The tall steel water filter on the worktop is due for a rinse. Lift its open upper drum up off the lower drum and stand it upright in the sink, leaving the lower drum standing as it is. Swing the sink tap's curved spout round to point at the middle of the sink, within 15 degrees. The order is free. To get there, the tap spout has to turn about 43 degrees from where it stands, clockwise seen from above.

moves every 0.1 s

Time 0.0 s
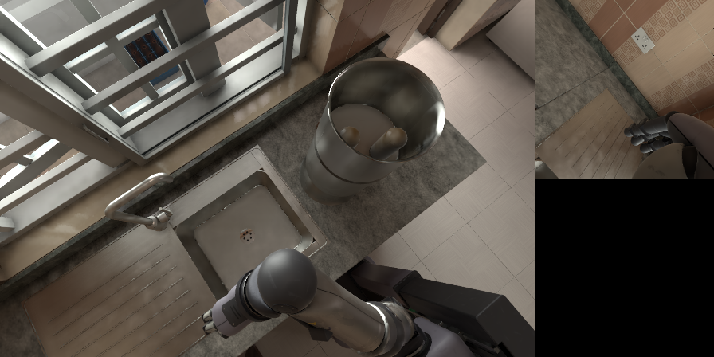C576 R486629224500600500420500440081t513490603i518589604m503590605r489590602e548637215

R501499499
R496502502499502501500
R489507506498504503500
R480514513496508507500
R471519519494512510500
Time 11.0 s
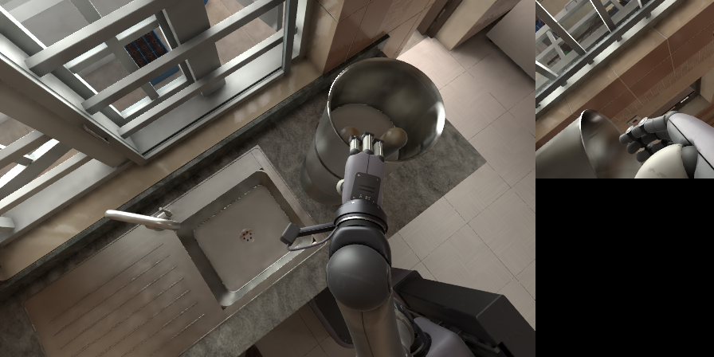C576 R533608286511588545521453586062t513502604i517577606m503576606r489576603e552635202

R547502517495504502500
R530502510e509496504
R516502504e502499501
Re499500500
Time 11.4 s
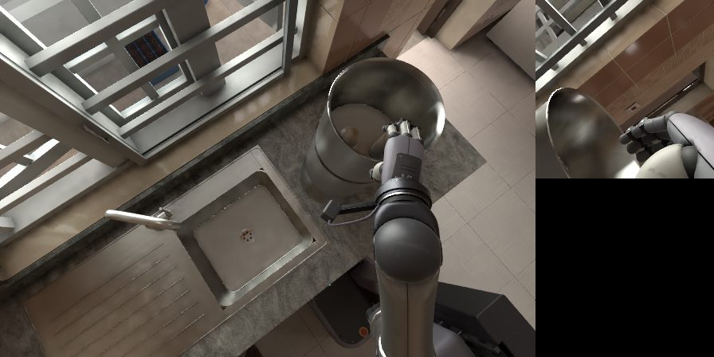C576 R545609291511591541525458587062t513502604i517577606m503576606r489576603e556633204

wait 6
R500499498
hold
hold
R500509498t500509500i500494500m500492500r500493500
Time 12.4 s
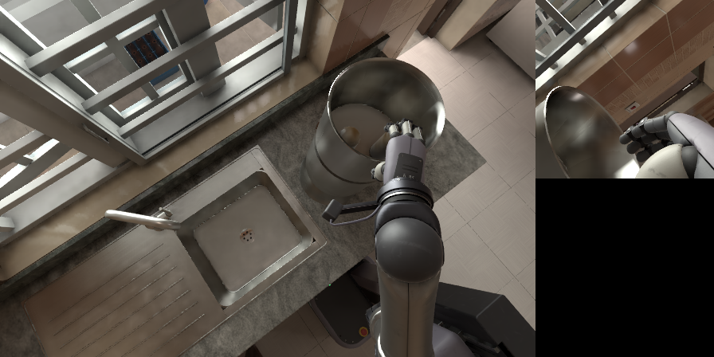C576 R545609290511591541525458587062t513502604i517577606m503576606r489576603e556633204

R501519498t500513500i500490500m500488500r500489500
R501530498t500513500m500488499r500489500
R501535498t500511500i500490500m500488500r500488500
R501538498t500510500i500488500m500488500r500488500
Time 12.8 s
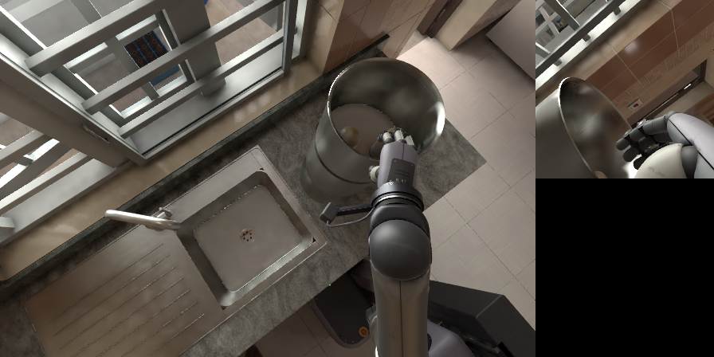C576 R545616290511591541525457587038t513515604i517567606m503563605r489564603e555634197

R501538498t500509500i500488499m500495500r500494499
R501535498t500503500i500493500m500494500r500494499
R501530498t500503500i500495500
R501521499t500503499i500498499m500498499
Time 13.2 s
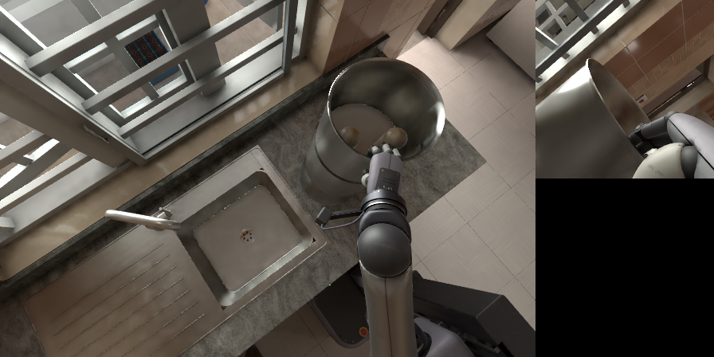C576 R545627290511590541525457587021t513522605i517556606m503555606r489556602e554635189

R501511499t501515496i500491497m500495498
Rt503524491i500486495m500492497
Rt502522492
Rt501512496i500492498r500493500
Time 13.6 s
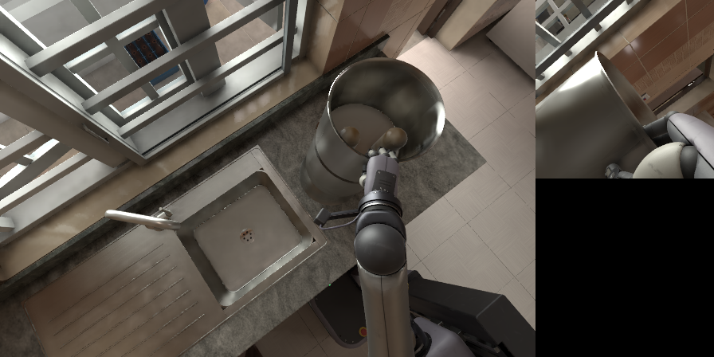C576 R545630290511591541525458587000t514536601i518548603m503549603r489555602e554636188

Rt498487504i500507502m500506502r500500501
Rt499494502i500503501m500502501r500499500
Rt501512495i499493498m500497499r500496499
Rt504530484i499482493m501490496r501493498
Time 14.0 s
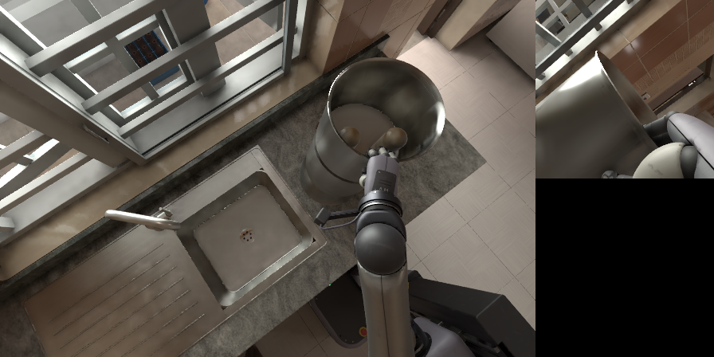C576 R545630291511591541525458587007t513532603i518551604m503551604r489554602e554636188

Rt505533480i499480491m501489495r501493498
R500498498m500491496r501492497
R500490497503500499500i499483492
R500481497505500498500
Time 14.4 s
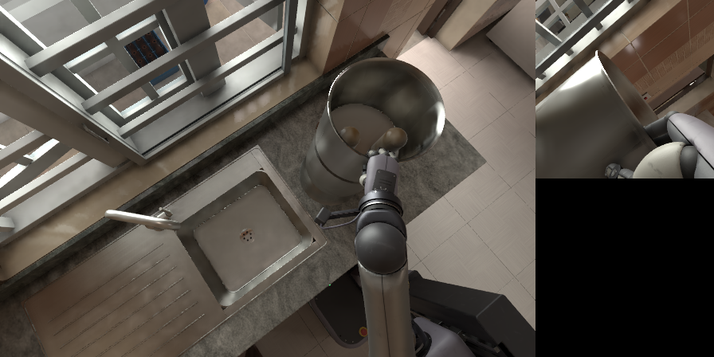C576 R545630291511591540525459587000t514536601i517547603m504547603r490552602e554636188

R500471497507500497500
R501465496509500497500t504530480i499484492
R501463496510500497500
R501463495510500497500t505533479i499486493m501494497r500495498
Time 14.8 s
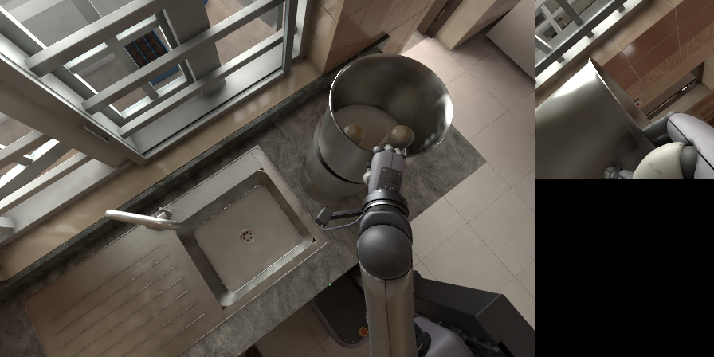C576 R545624291513589544524454586000t513533602i517545603m503545603r490550602e554635190

R500472496
R500481496506500498500
R500490497
hold
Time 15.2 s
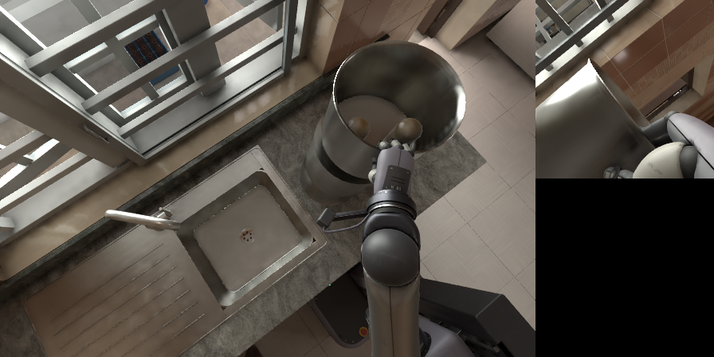C576 R545616290514586549524449583000t513533603i517545603m503545603r489550602e554635192

hold
hold
hold
R500496497504500499500
hold
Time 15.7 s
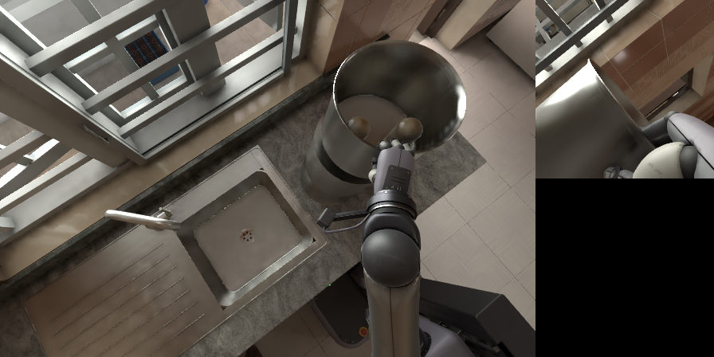C576 R545616290514586549524449583000t513533603i517545603m503545603r489550602e554635191

Rt505534478i500487494m501495497
R501496497504500498500
hold
hold
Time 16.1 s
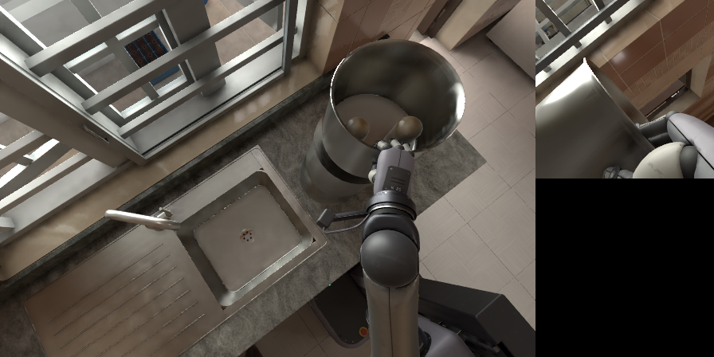C576 R545616290515585550523448582000t513533603i521545603m504545603r490551602e554635191

R500496497504500499500
hold
R499495496
R493494493503497499500
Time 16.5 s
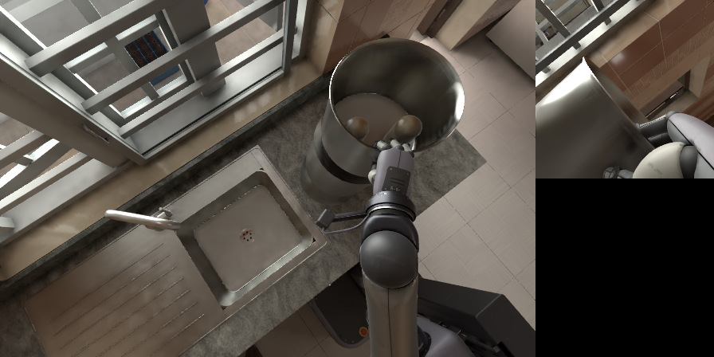C576 R545616290515585551523447582000t513532603i521545603m504545603r490551602e554635191

R485492488503493499500
R472490481503488499500
R459489475503484499500
R448488469503481499500
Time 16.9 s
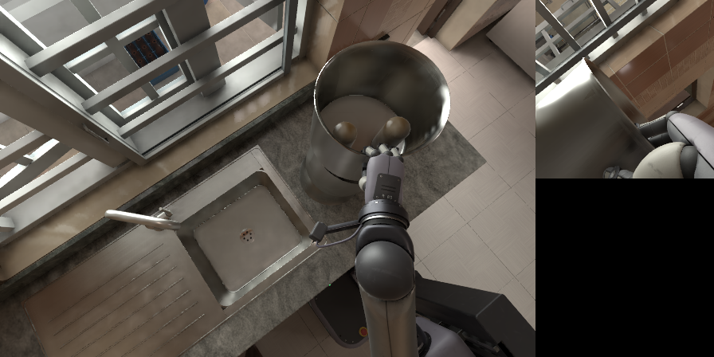C576 R538614287510585552515447584000t513532603i521545603m504545603r490551602e555635189

R439490466503480499500
R435493463502481500500t506534477
R433498462502483500500
R434505461502487500500
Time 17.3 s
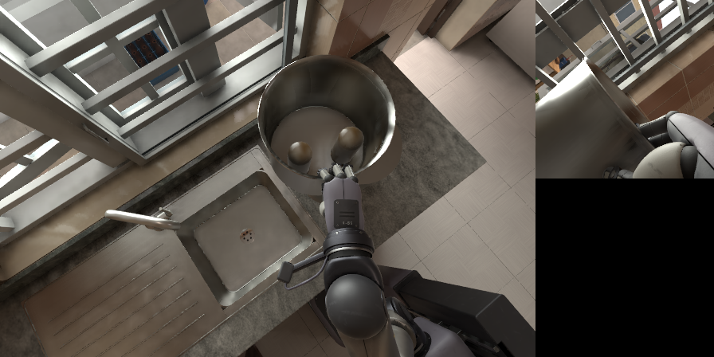C576 R519613276500585552498448585000t514532603i521545603m504545603r490551602e554636186

R436513462502491500500e477513487
R439524462501497500500e472519484
R443533463501501500500e469522481
R449543465501505501500e467527477
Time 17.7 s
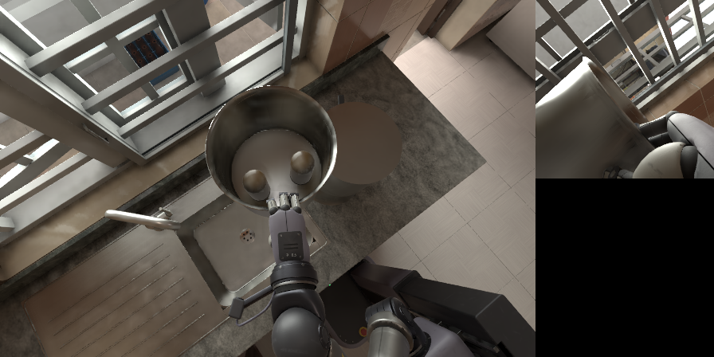C576 R499620265497586551492449586000t514532603i521545603m504545603r490551602e547641182

R456550468501507501500e469530475
R463557472502509501500t506535476e470533474
R468562475502511501500e471536475
R473565479502512501500e473539476
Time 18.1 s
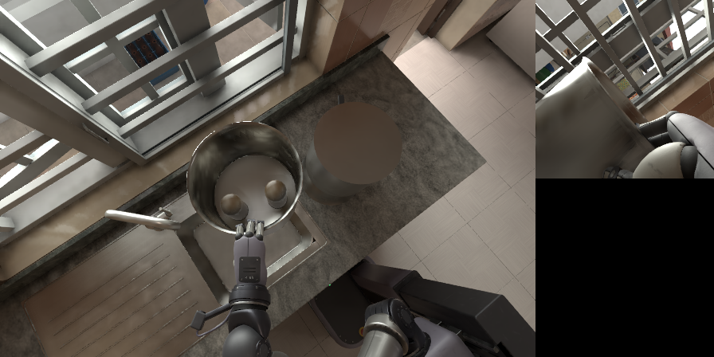C576 R486637256500587550500450587000t514532603i521545603m504545603r490551602e539650174

R477568481501512501500e473539480
R481569484501512500500e477541481
R484571486501511500500e479541483
R487572488502511500500e480542485
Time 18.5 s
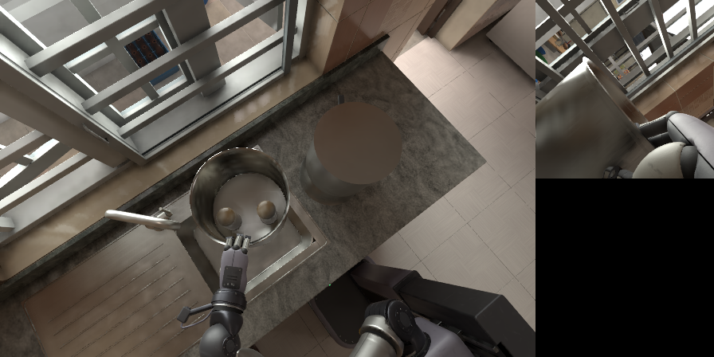C576 R479660250506587548511451587000t514532603i521545603m504545603r490551602e532662168

R490572490502511500500e481542488
R492573492502510500500i495486493e483542490
R494573494502509500500e485540492
R496574496502509500500e486541494
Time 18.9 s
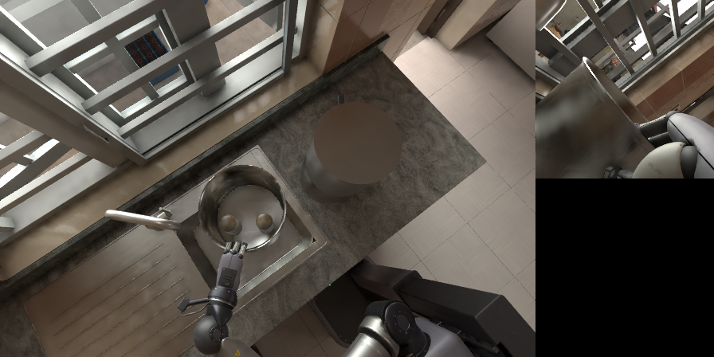C576 R475683248511588547521452585000t514532603i521545603m504545603r490551602e527674164

R496574497502508500500e487542496
R498574499502507500500e488542498
R499574500502506500500e489542500
R501574502502506500500e491540502
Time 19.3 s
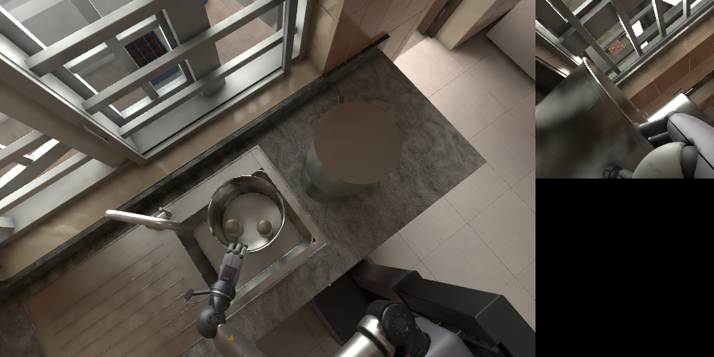C576 R474707247514588545527453584000t514532603i521545603m504545603r490551602e524686163

R503573503502505500500e493541502
R505571504502504500500t507536475r501494498e493539504
R506565505502503500500
R506555506e495533506
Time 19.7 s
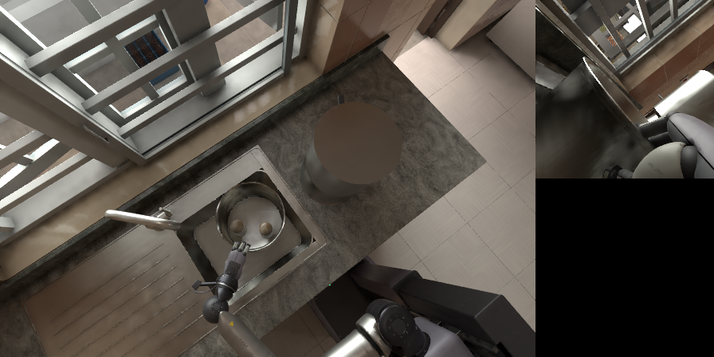C576 R474730249515588544532453583000t515532603i521545603m504545603r490551602e521697164

R506544505e497529505
R505533504e499524504
R504525502e499520504
R503519500e499514503
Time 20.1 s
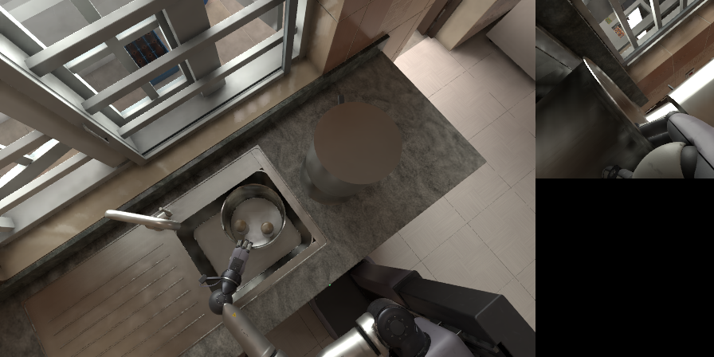C576 R475743250515589544533454582000t515532603i521545603m504545603r491551602e521704165

R503514499e499514503
R502508499e499508502
Re500507501
hold
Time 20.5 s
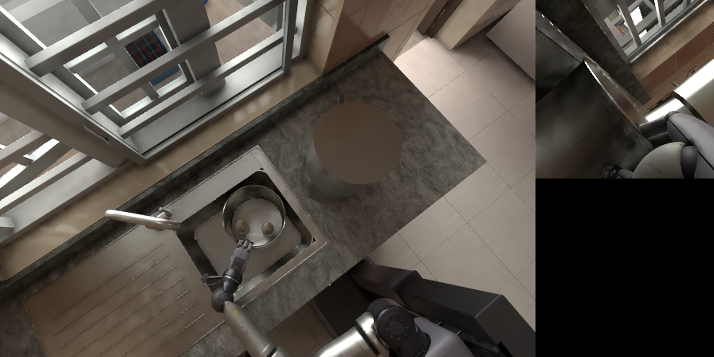C576 R475749251515589544533454582000t515532603i521545603m504545603r491551602e521706165

hold
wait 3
R503495499
Rt507536474i495485493
R503495500
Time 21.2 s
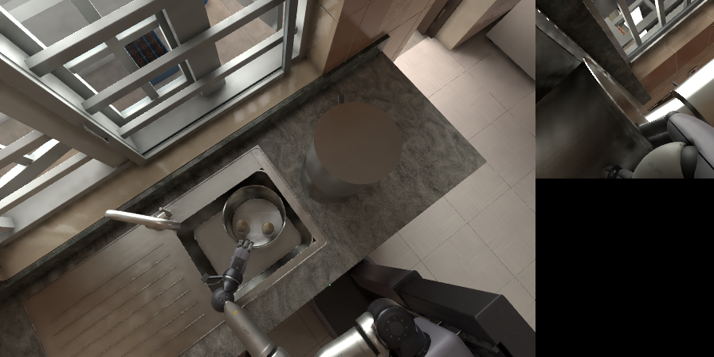C576 R475749251515589544533454583000t515532603i521545603m504545603r491551602e521707165

hold
Ri497486493
hold
hold
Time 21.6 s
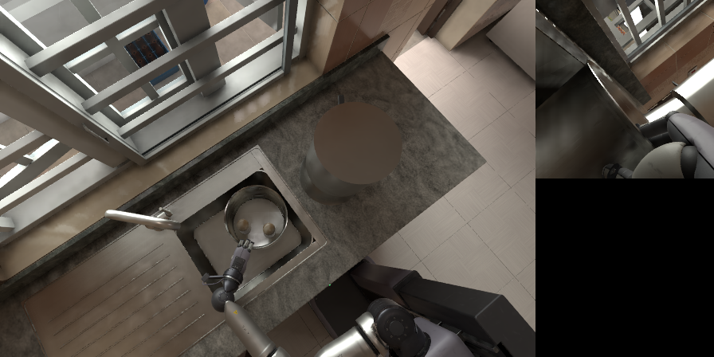C576 R475748251515589544533454582000t516533602i521545603m504545603r490550602e521707165

R502498499500500500500t502520490i496492497m500497499r500497499
Rt499500500i498499500m500499500r500499500
R502498499t500499500i499502500m500501500r500501500
Rt500498500i500503500m500503500r500503500
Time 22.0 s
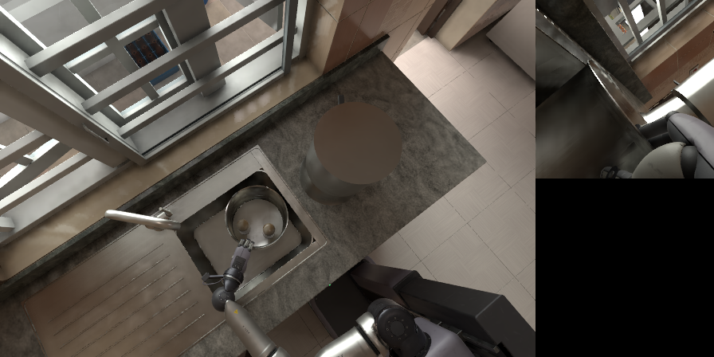C576 R476748251515589543533455583003t516530603i520547604m504545604r491550602e521706165

Rt500499499i500504500m500505500r500504500
Rt499492500i501509501m500509500r500508500
Rt498483501i500520501m500515501r500510500
Rt498485502i498519501m499514501r499511500
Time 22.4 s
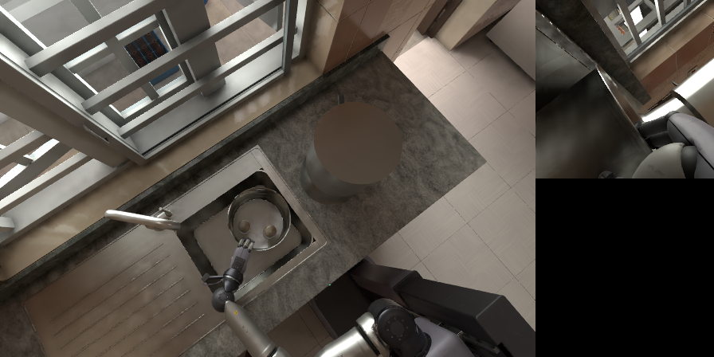C576 R476748251515589543533454583019t515524603i521556604m504554604r490558602e521706165

Rt498490501i497510501m499511501r499508500
Rt499496501i498501501
hold
hold
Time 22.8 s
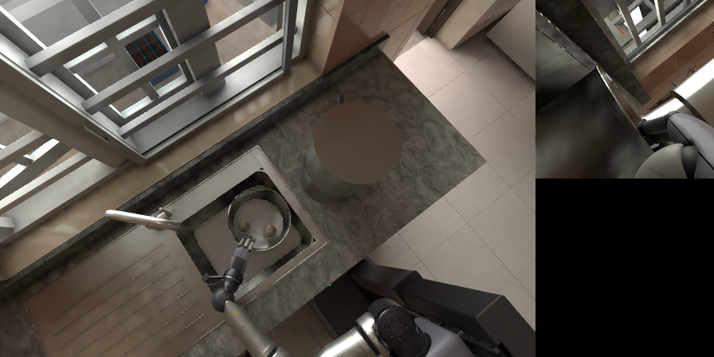C576 R476748251515589544533454582039t513514604i518567605m503565605r490565602e521707165

R501493500
R501481500
R501464499
R501448498e500476496
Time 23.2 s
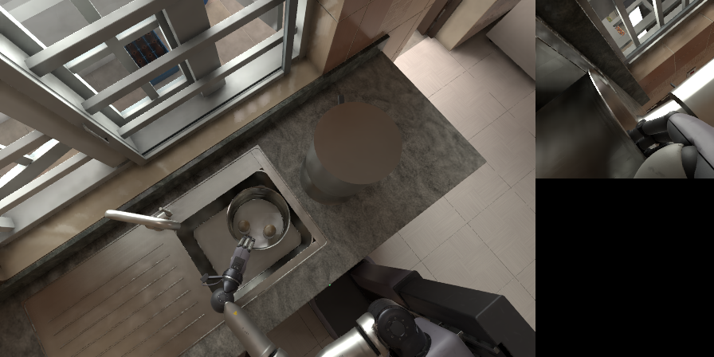C576 R476746251515589544533454583040t513513605i518566606m503565605r490566602e521704165

R500436496e502470496
R499430495e502468498
R499433493e502469499
R498443491
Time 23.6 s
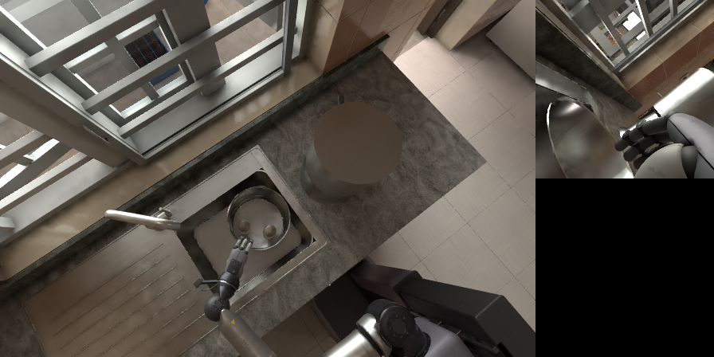C576 R475725249515589543533454583040t513513605i518566606m503565605r490566602e522695164

R498459491
R499476493
hold
R501495499
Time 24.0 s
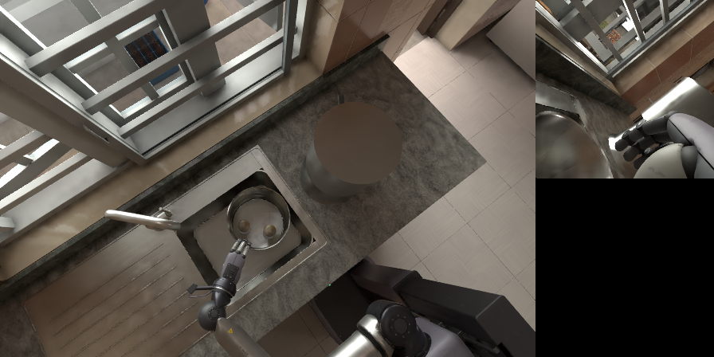C576 R474715247515589543533454583040t513513605i518566606m503565605r490566602e522690164

hold
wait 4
R500500500
hold
hold
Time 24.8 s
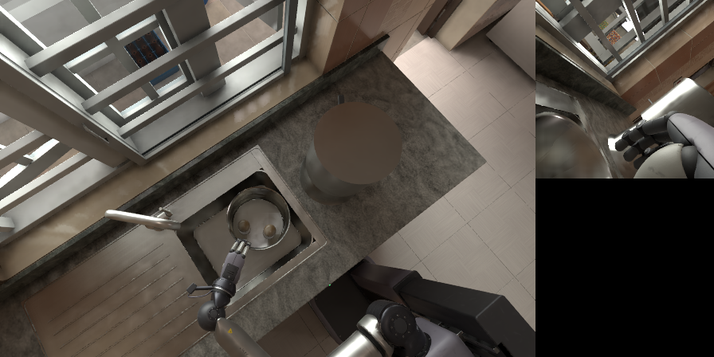C576 R474715247515589544533454582040t513513605i518566606m503565605r490566602e522690164

hold
hold
hold
hold
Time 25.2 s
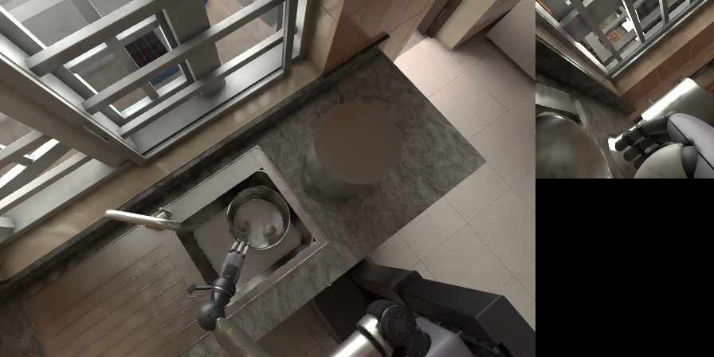C576 R474715247515589544533454583040t513513605i518566606m503565605r490566602e522690164

hold
hold
hold
hold
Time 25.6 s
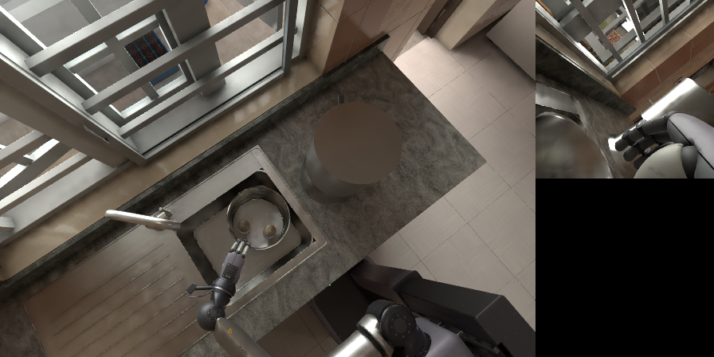C576 R474715247515589544533454583040t513513605i518566606m503565605r490566602e522690164

done
